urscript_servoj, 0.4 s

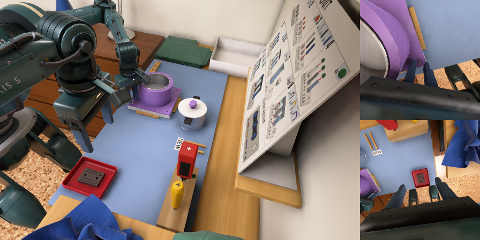R joints 115 22 -90 91 113 -98 71, 431 -49 293, 1 0 -100, 2 -100 0, 76. L joints 71 81 -80 132 81 -86 20, 317 314 67, 0 1 -100, -52 -85 0, 20. Torso joints 388. Base. Camera 663 -300 654, -15 68 -71, 96 28 7
servoj([2.0046, 0.3759, -1.5656, 1.5934, 1.9738, -1.7144, 1.2336]) # right
rq_move(80) # right
servoj([1.2317, 1.4152, -1.3980, 2.3055, 1.4217, -1.4932, 0.3453]) # left
rq_move(209) # left
set_torso([0.388])
set_base([0.000, 0.000, 0.0000])

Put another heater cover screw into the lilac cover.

servoj([2.0054, 0.3748, -1.5653, 1.5931, 1.9743, -1.7149, 1.2347]) # right
servoj([1.3728, 1.4778, -1.2375, 2.2945, 1.6452, -1.6902, 0.4307]) # left
set_base([0.000, 0.000, 0.0001])
